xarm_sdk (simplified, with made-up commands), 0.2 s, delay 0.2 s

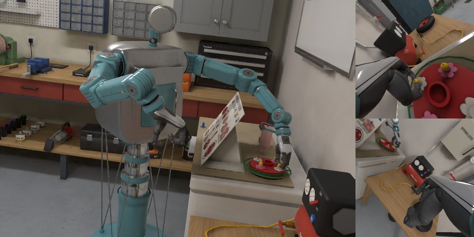R 599 -379 262, 0 0 -100, 61 79 0, 26, tips 16 18 107, 16 75 108, 6 44 74. L 637 269 53, 0 0 -100, -82 58 0, 3, tips 19 -33 107, 18 -58 108, 7 -45 63. Base. Camera 1337 -1129 682, -66 69 -29, 70 71 10
right.set_servo_cartesian([599.5, -379.4, 261.5, 179.7, 0.1, 142.1])
right.set_gripper_position(231)
right.move_thumb(16.2, 18.5, 106.7)
right.move_index(16.2, 75.3, 107.9)
right.move_middle(6.5, 43.8, 73.8)
left.set_servo_cartesian([636.5, 269.3, 52.8, -179.7, -0.1, -125.2])
left.set_gripper_position(27)
left.move_thumb(19.2, -33.1, 106.9)
left.move_index(18.3, -57.8, 108.2)
left.move_middle(6.7, -44.5, 63.2)
base.move(0.0, 0.0, 0.0)

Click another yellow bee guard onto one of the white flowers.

right.set_servo_cartesian([600.9, -378.9, 260.8, 179.8, 0.1, 142.1])
right.set_gripper_position(228)
right.move_thumb(16.1, 18.6, 106.7)
right.move_index(15.9, 75.4, 107.9)
right.move_middle(6.5, 43.8, 73.9)
left.set_servo_cartesian([636.4, 270.0, 34.2, -180.2, -0.2, -125.3])
left.set_gripper_position(0)
left.move_thumb(22.3, -61.7, 86.0)
left.move_index(25.3, -30.5, 85.3)
left.move_middle(6.7, -44.6, 63.1)
base.move(0.1, 0.0, 0.0)
